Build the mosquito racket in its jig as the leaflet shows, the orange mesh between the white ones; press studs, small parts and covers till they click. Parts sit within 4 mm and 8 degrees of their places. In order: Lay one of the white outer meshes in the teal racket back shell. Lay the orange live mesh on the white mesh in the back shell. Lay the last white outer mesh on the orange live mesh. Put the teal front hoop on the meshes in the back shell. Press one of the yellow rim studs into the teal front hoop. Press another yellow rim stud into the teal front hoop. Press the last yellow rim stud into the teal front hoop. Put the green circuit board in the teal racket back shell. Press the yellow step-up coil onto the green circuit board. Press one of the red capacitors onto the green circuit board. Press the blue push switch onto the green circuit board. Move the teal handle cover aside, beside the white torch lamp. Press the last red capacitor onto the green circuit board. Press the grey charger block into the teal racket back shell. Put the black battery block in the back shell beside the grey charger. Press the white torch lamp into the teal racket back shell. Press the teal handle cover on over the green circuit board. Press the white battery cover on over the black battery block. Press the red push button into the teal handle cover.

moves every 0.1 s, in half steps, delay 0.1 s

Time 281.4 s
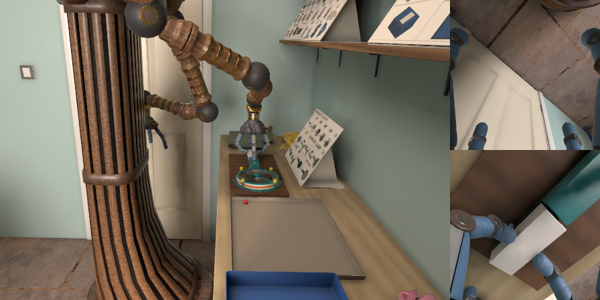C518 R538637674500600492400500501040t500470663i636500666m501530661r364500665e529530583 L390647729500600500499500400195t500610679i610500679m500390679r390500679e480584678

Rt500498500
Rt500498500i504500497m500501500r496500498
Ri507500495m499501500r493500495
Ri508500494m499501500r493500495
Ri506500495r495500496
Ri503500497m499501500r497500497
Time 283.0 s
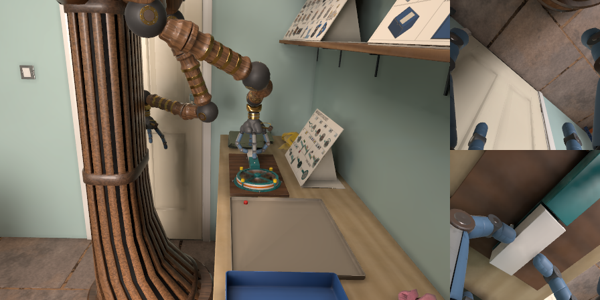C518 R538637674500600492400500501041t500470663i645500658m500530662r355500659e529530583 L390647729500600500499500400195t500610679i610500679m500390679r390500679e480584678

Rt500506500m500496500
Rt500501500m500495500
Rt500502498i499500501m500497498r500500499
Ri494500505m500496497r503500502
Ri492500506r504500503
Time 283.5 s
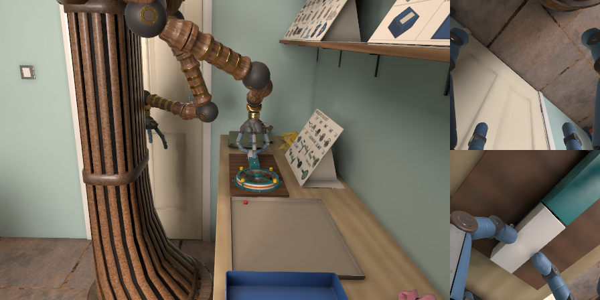C518 R538637674500600492400500501037t500471664i645500658m500528664r356500659e529529583 L390647729500600500499500400195t500610679i610500679m500390679r390500679e480584678

Ri492500506r502500502
R496496498i493500505e502492504
R496494498
R498492498i495500504r499500499
R498494498
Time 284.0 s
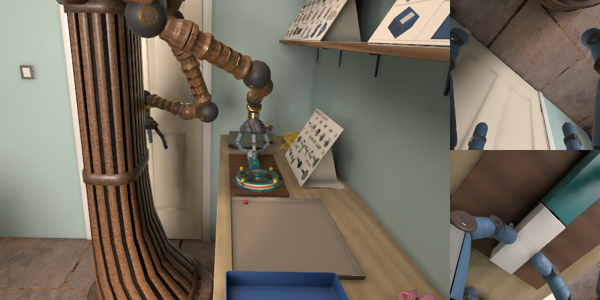C518 R538636674500600492400500501037t500472663i635500666m500528663r362500664e530528583 L390647729500600500499500400195t500610679i610500679m500390679r390500679e480584678

hold
hold
hold
R498498496502498500500
hold
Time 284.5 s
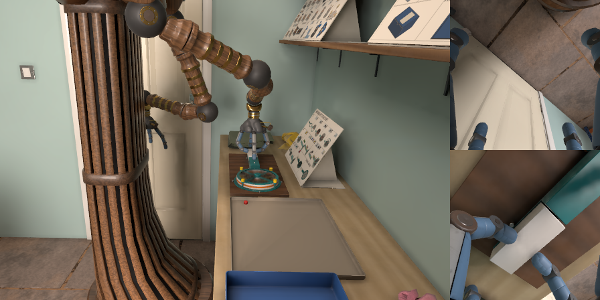C518 R538636674500600492400500501037t500472663i632500668m500528663r365500667e530528583 L390647729500600500499500400195t500610679i610500679m500390679r390500679e480584678

R498500498500500500500
hold
R498500500
R498502498
R498504498
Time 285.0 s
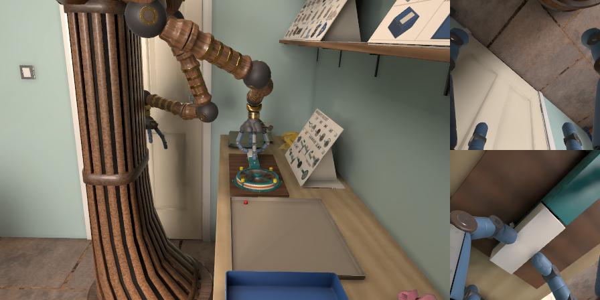C518 R538636674500600492400500500037t500472663i632500669m500528663r365500667e530528582 L390647729500600500499500400195t500610679i610500679m500390679r390500679e480584678

hold
hold
R498500498
R498502500498500500500
R498506500
R498508498
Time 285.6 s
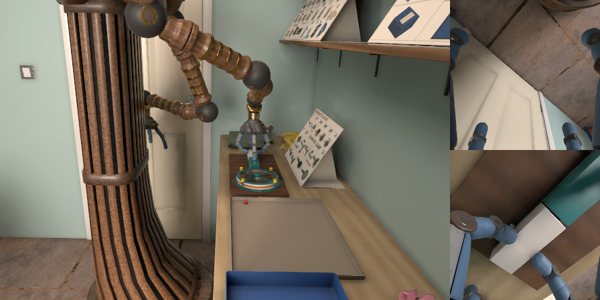C518 R538637674500600492400500500037t500472663i632500669m500528663r365500667e529529583 L390647729500600500499500400195t500610679i610500679m500390679r390500679e480584678

hold
hold
Rt500501499m500497499r498500498
Rt500501500m500499500r499500499
Rt500499500m500501500r499500500
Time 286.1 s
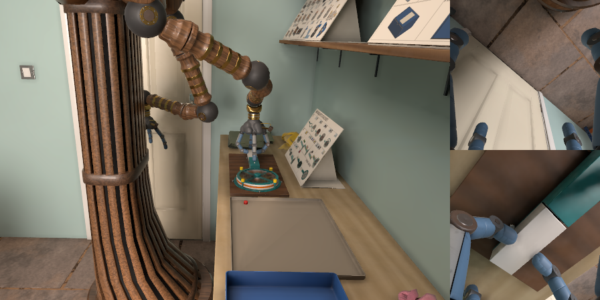C518 R538638674500600491400500500037t500472662i632500669m500529662r366500668e529529584 L390647729500600500499500400195t500610679i610500679m500390679r390500679e480584678

Rt500499500
R496504498t500497500m500503500
Rm500503501r499500500
R496498498r499500500
R498480498t500499501
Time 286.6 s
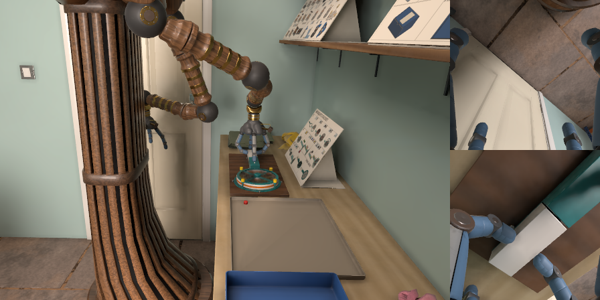C518 R538638674500600491400500500043t500469662i632500668m500531662r365500667e529530584 L390647729500600500499500400195t500610679i610500679m500390679r390500679e480584678

R499464492500502500500
R496454465502518500500i505500496r496500497
R491454435502534500500t500503500i514500489m500498500r489500490e537488426
R488470410502546500500t500509500m500492501e533500405
R486490396500552500500t500512500m500488500e522516392
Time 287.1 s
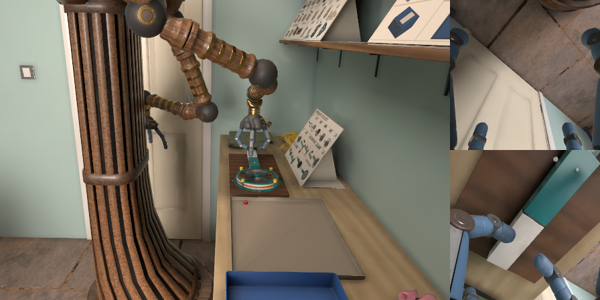C518 R537629665499600493402500518041t500470663i640500662m500531663r360500663e535527573 L390647729500600500499500400195t500610679i610500679m500390679r390500679e480584678

R484500390500556500500t500501499m500499499e513524387
R484500390500556502500t500503498i497500503m500496497r497500497e505526384
R486500390500554502500t500503500i501500499m500496500r494500495e497526383
R486500390500554500500t500503500i499500501m500496500r495500496e489526382
R484502390500556500500t500501500i497500502m500498500r498500498e481526383
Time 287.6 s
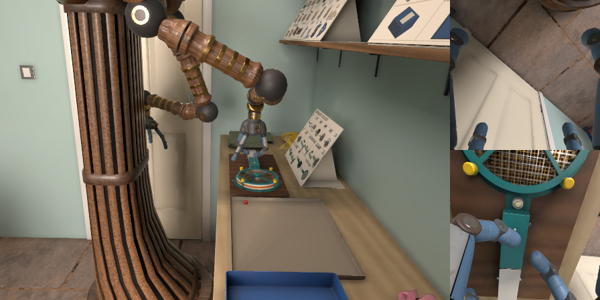C518 R534628636497600496424500564023t500479662i644500659m500522662r359500662e538532540 L390647729500600500499500400195t500610679i610500679m500390679r390500679e479584678

R484500390500556500500t500501500i502500498m500499500r497500497e473524384
R485500388500556500500t500501500m500499500r498500498e463524385
R484500390498556500500t500502499i503500497m500498499r503500502e457522386
R484502390498554500500i499500500m500498499r507500506e448522391
R484502390498554500500t500500501i505500496m500500501r498500499e442518393
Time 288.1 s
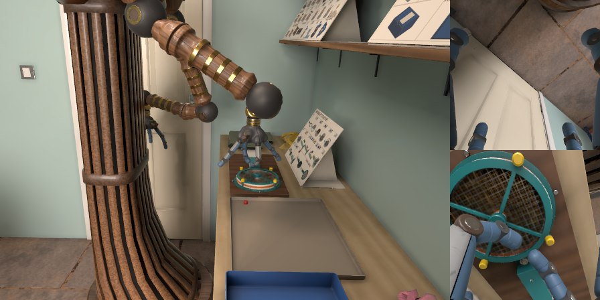C518 R530628606497600499467499594019t500481662i640500663m500520662r357500660e529539507 L390647728500600500499500400195t500610679i610500679m500390679r390500679e479584678

R486500390498556498500t500501500i505500496m500499500r499500500e434514394
R484500392498556498500i504500497r503500502e427512397
R484500392498554500500t500500501i505500496m500500501r497500497
R484502392498554500500t500499501i504500496m500500501
R486502392498554500500
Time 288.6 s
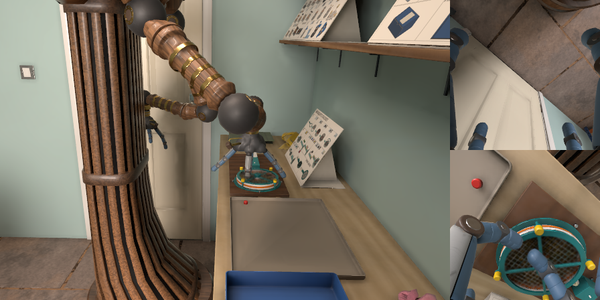C518 R527628576498600501519499598018t500481663i643500661m500519662r358500661e509543477 L390647728500600500499500400195t500610679i610500679m500390679r390500679e479584678

R486506394498554498500i504500496
R486526408498552498500
R488544430498546500500
R494548461496530500500
R497540488496514500500
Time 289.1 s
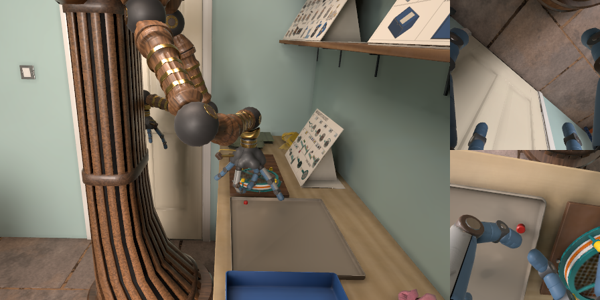C518 R524635552500600501562499578019t500480663i643500660m500519663r354500658e484546458 L390647728500600500499500400195t500610679i610500679m500390679r390500679e480584678

R500524500
R500506502500500500500
hold
hold
R496512498
R496526498
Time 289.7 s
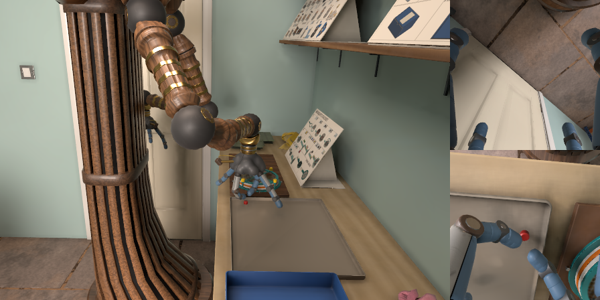C518 R524639552500600500565500576019t500480663i643500660m500519663r354500658e481548459 L390647728500600500499500400195t500610679i610500679m500390679r390500679e480584678

R498528500
R498518500
R498508500
hold
hold
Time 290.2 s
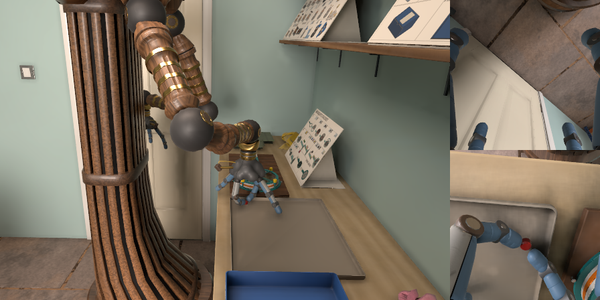C518 R524645552500600500565500576019t500480663i643500660m500519663r354500658e480550460 L390647728500600500499500400195t500610679i610500679m500390679r390500679e480584678

Rt500505500i503500497m500495500
hold
Rt500505500m500495500
Rt500505500m500495500
Rt500505500m500495500
Rt500502498m500497497r501500501
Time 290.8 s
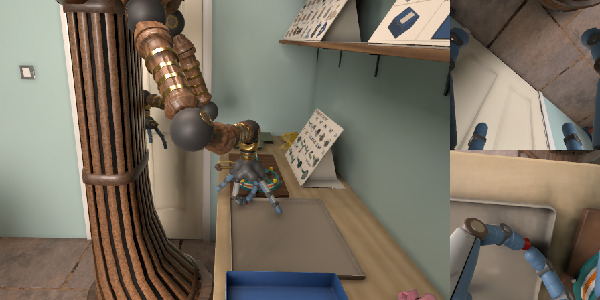C518 R524645552500600500565500576009t500486663i642500661m500514663r354500658e480550460 L390647728500600500499500400195t500610679i610500679m500390679r390500679e480584678

Rt500502496i500500499m500495495r505500505
Ri497500502r508500506
Ri496500503m500496497r508500506
Rt500503498i498500501r508500506
R498496500i501500499r508500505
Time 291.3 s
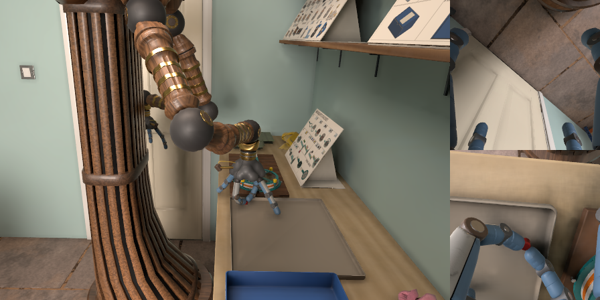C518 R524645552500600500565500576009t500485663i635500667m500514663r362500664e480550460 L390647728500600500499500400195t500610679i610500679m500390679r390500679e480584678

R498494500
R498490500i504500497r508500505
R498484500
R500478500
R500472500
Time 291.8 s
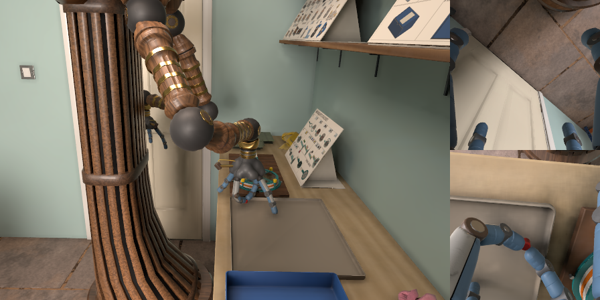C518 R523643552500600500565500576009t500486663i631500669m499514663r372500670e481549459 L390647728500600500499500400195t500610679i610500679m500390679r390500679e480584678

R498476502
R498488500
hold
hold
hold
